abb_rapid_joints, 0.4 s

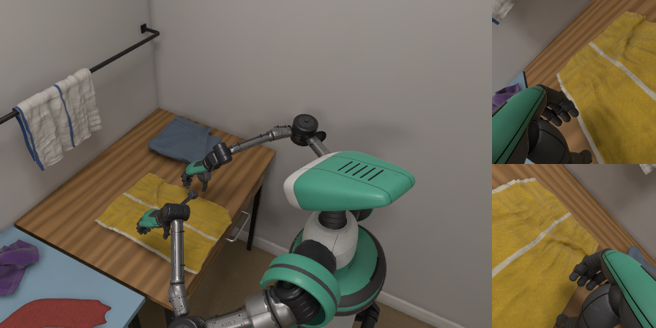R joints 109 40 -101 100 67 -63 56, 584 -91 943, -2 -2 -100, 98 20 -3, 50, tips 15 14 124, 21 79 125, 4 79 125, -13 80 122, -28 81 109. L joints 63 41 -46 109 41 -89 44, 567 153 945, 1 0 -100, -100 5 -1, 50, tips 15 -15 124, 21 -79 125, 4 -80 125, -12 -80 122, -27 -82 109. Torso joints 217. Base. Camera 23 683 1952, 31 -67 -67, -87 -49 9
T_ROB_R: MoveAbsJ [108.8,40.1,-100.5,99.9,67.4,-62.6,55.5], vmax, fine, tool0;
T_ROB_R: g_MoveTo 49.7;
T_ROB_R: Set_thumb [15.0,14.5,124.0];
T_ROB_R: Set_index [20.7,79.1,125.3];
T_ROB_R: Set_middle [3.9,79.1,125.1];
T_ROB_R: Set_ring [-12.5,79.8,121.6];
T_ROB_R: Set_little [-27.6,81.4,109.5];
T_ROB_L: MoveAbsJ [63.0,41.0,-45.5,108.9,41.4,-88.7,43.7], vmax, fine, tool0;
T_ROB_L: g_MoveTo 49.9;
T_ROB_L: Set_thumb [15.2,-14.7,124.2];
T_ROB_L: Set_index [20.9,-79.3,125.4];
T_ROB_L: Set_middle [3.9,-79.8,125.3];
T_ROB_L: Set_ring [-12.3,-80.3,121.8];
T_ROB_L: Set_little [-27.4,-82.1,109.2];
Set_torso [216.9];
Set_base [0.0,0.0,0.0];

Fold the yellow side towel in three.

T_ROB_R: MoveAbsJ [103.8,41.8,-103.7,103.5,57.4,-60.0,64.3], vmax, fine, tool0;
T_ROB_R: g_MoveTo 50.0;
T_ROB_R: Set_thumb [15.2,14.2,124.0];
T_ROB_R: Set_index [20.7,79.3,125.3];
T_ROB_R: Set_middle [4.6,79.5,125.1];
T_ROB_R: Set_ring [-12.6,79.7,121.5];
T_ROB_L: MoveAbsJ [57.3,43.0,-49.1,109.2,36.1,-81.4,46.8], vmax, fine, tool0;
T_ROB_L: g_MoveTo 49.8;
T_ROB_L: Set_thumb [15.3,-14.4,124.3];
T_ROB_L: Set_index [20.9,-79.4,125.4];
T_ROB_L: Set_middle [3.8,-79.6,125.2];
T_ROB_L: Set_ring [-12.3,-80.2,121.8];
T_ROB_L: Set_little [-27.4,-82.4,109.2];
